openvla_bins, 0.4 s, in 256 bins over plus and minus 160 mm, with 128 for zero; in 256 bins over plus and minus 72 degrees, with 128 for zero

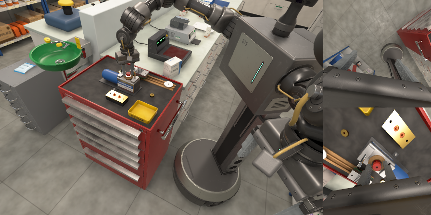R -179 -187 961, -10 69 72, -88 28 -39, 34. L 188 139 339, -10 69 72, -21 -72 66, 110. Camera 1576, 10 -69 -72

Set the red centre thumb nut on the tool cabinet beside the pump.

128 128 128 119 189 192 80 128 128 128 128 128 128 255
